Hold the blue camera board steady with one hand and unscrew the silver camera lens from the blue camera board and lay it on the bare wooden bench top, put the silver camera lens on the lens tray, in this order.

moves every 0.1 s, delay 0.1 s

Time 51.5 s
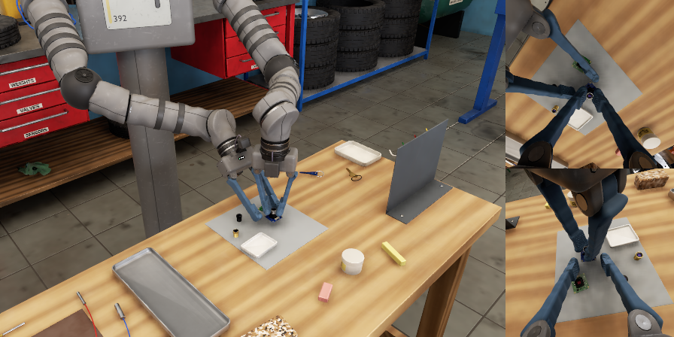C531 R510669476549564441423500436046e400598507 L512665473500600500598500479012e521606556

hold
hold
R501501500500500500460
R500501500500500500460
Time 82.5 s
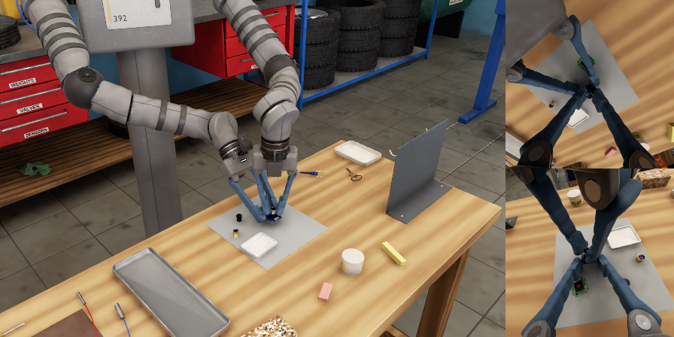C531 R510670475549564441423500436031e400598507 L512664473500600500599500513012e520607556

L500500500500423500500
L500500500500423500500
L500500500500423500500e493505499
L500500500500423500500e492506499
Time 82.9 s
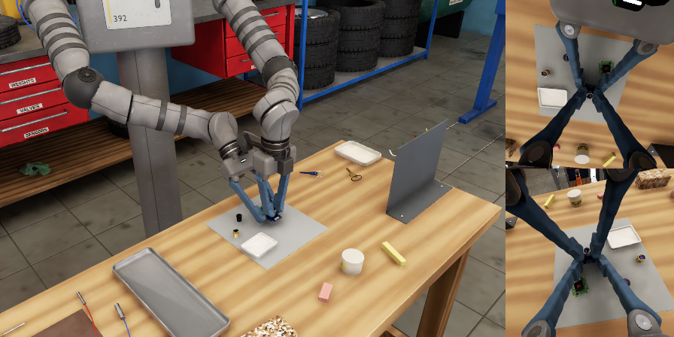C531 R510670475549564441423500436031e400598507 L512664473500600500567500574012e519607556

L500500500500423500500e491506499
L501500500500423500500
L501500500500423500500
L501500500500423500500
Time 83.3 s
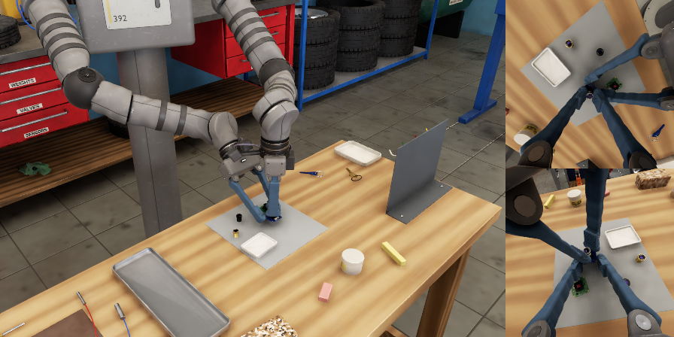C531 R510670475549564441423500436031e401598507 L512664473500600500483500599012e517609556

L500500500500423500500
L500500500500423500500
L500500500500422500500
L500500500500422500500e487507499
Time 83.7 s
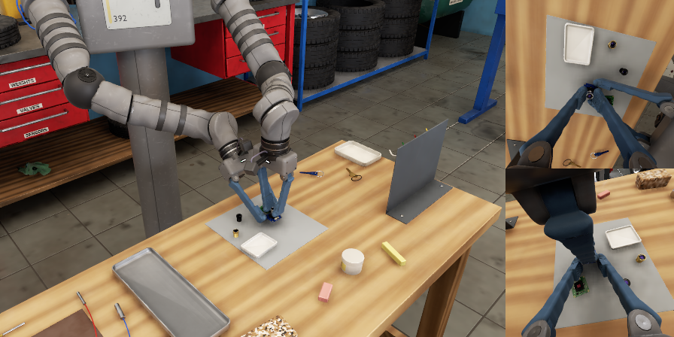C531 R510670475549564441423500436031e400598507 L512664473500600500417500556012e514611556

L500500500500423500500e485508498
L500500500500423500500
L500500500500423500500
L500500500500423500500
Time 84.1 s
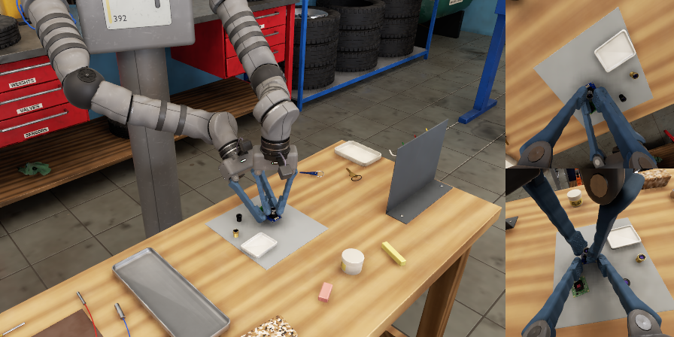C531 R510670475549564441423500436031e400598507 L512664473500600500402500478012e510613555

L500500500500423500500
L500500500501423500500
L500500500501423500500
L500500500501423499500
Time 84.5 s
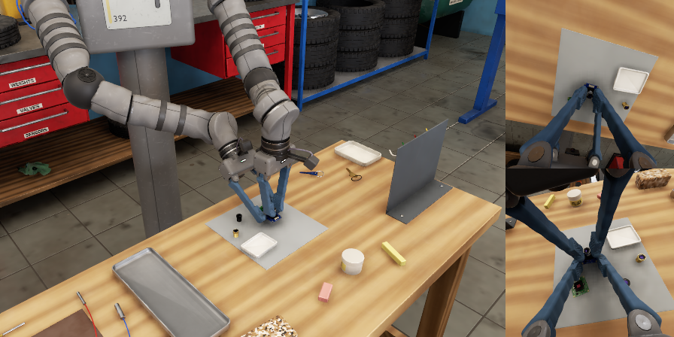C531 R510670475549564441423500436031e400598507 L512664473499600500448500414012e504615554

L500500500500423499500
L500500500500426499510
L500500501500445500507
L500500501500467500500
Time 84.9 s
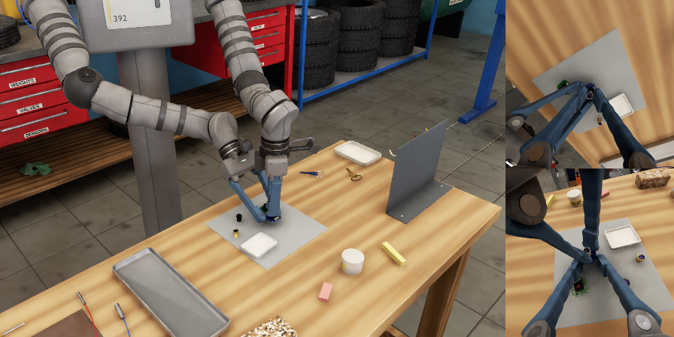C531 R510670475549564441423500436031e400598507 L512664473500600500525500403012e497617553

hold
hold
hold
hold
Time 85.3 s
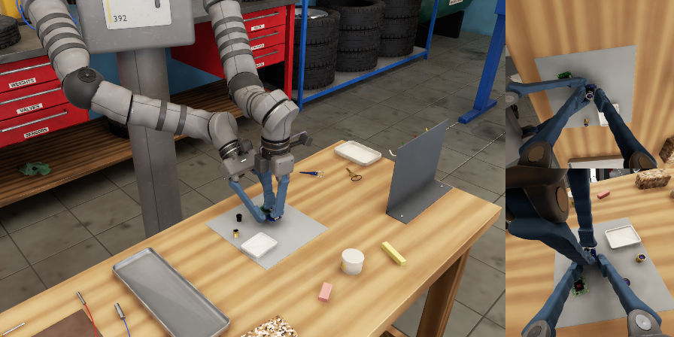C531 R510670475549564441423500436031e400598507 L512664473500600500544500410019e495618553

hold
L500500499500523500500e512498502
L500500499500545500500e519496504
L501500500500564500500e525494505
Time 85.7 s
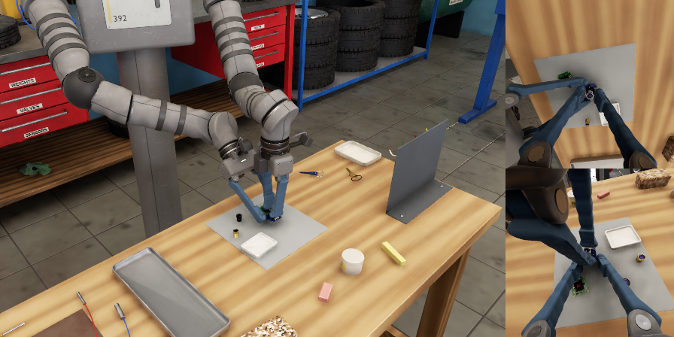C531 R510670475549564441423500436031e400598507 L512664473500600500535500406019e496617553

L500500500500573500500e525494505
L500500501500576500500
L500500501500577500500
L500500501500577500500
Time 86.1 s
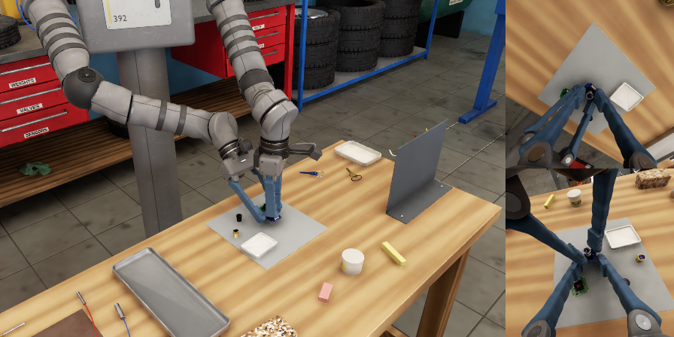C531 R510670475549564441423500436031e400598507 L512664473501600500453500412019e505615555

L500500500501577501500
L501500500501577501500
L500500500501577501500
L500500500500577500500
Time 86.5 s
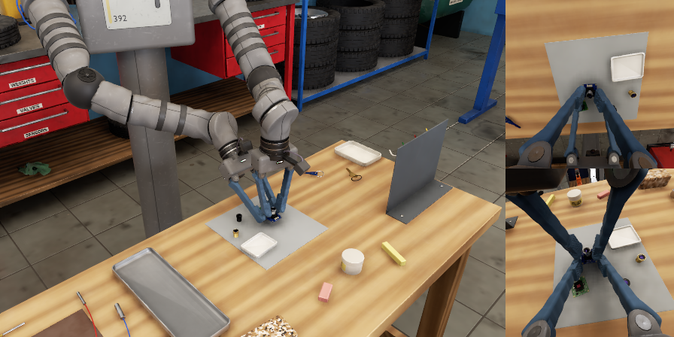C531 R510670475549564441423500436031e400598507 L512664473500600500404500473019e510613555

L500500500500577500500
L500500500500577500500
L500500500500577500500
L500500500500577501500
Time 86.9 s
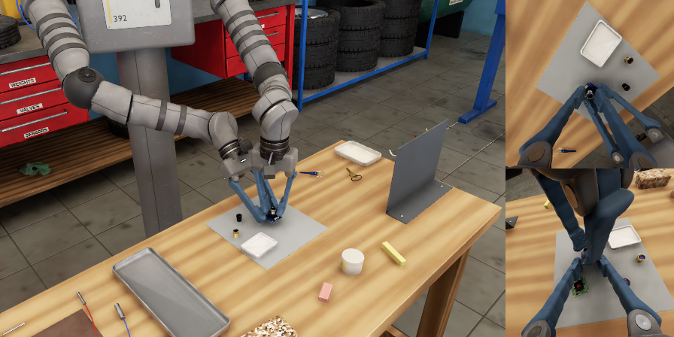C531 R510670475549564441423500436031e400598507 L512664473500600500414500551019e514611556

L500500500500577501500
L500500500500577500500
L500500500500578500500
L500500500500578500500
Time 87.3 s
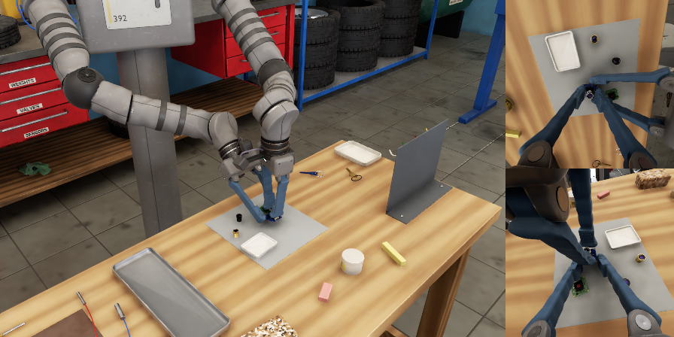C531 R510670475549564441423500436031e400598507 L512664473500600500468500595019e517609556

L500500500500578500500e505497500
L501500500500577500500
L501500500500577500500
L500500500500577500500
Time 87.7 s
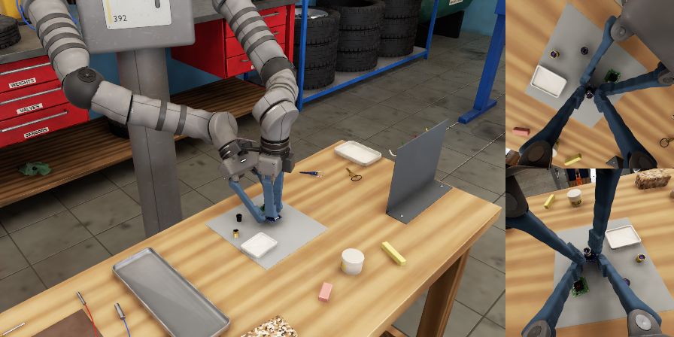C531 R510670475549564441423500436031e400598507 L512664473500600500547500588019e519608556

L500500500500577500500
L499500500500577501500
L500500500500577501500
L500500500500578500500
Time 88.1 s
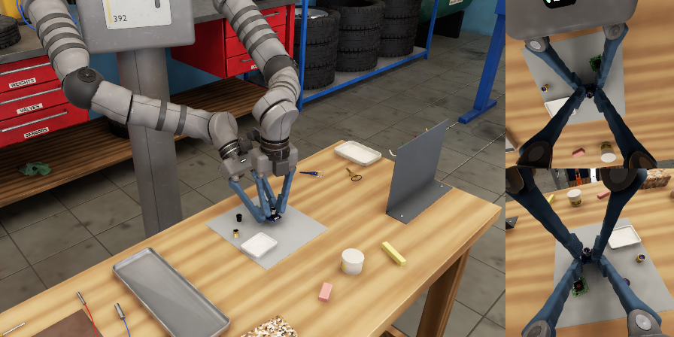C531 R510670475549564441423500436031e400598507 L512664473500600500598500517019e521606556

L501500500500574500500e502498501
L500500500500555500500
L500500500500533500500
hold
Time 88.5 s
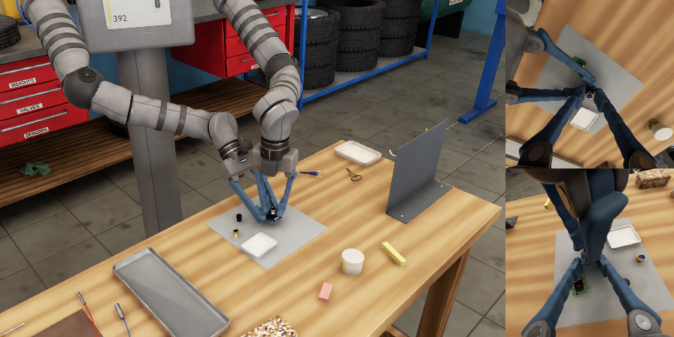C531 R510670475549564441423500436031e400598507 L512664473500600500589500455019e521605556

L500500500500505500480
hold
hold
hold
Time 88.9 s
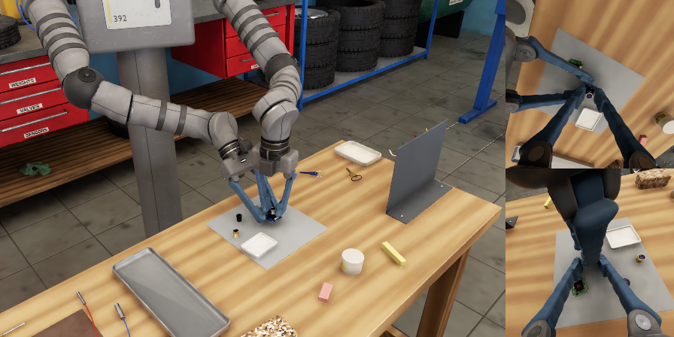C531 R510670475549564441423500436031e400598507 L512664473500600500587500451017e521605556

hold
hold
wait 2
L500500500500478500500
L500500500500455500500
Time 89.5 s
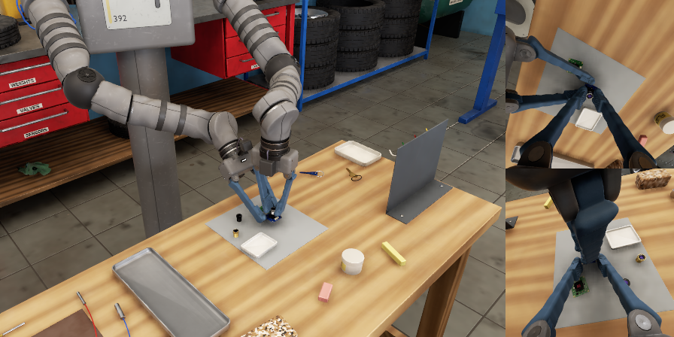C531 R510670475549564441423500436031e400598507 L512664473500600500587500451012e521605556

L500500500500436500500
L500499500500427500500
L500499500500424500500
L500499500500423500500e495505501
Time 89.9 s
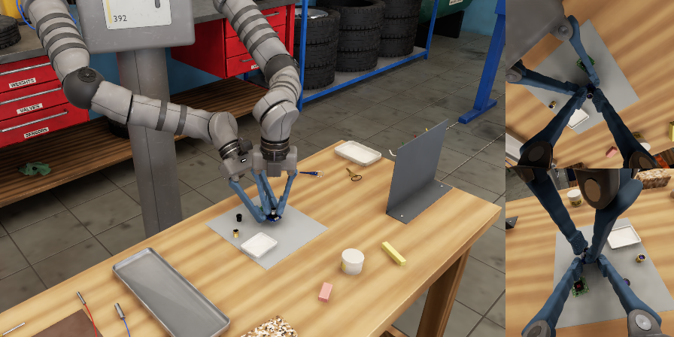C531 R510670475549564441423500436031e400598507 L512664473500600500599500512012e521606556

L500500500500423500500e494506501
L500500500500423500500e493506501
L500500500500423500500
L500500500500423500500
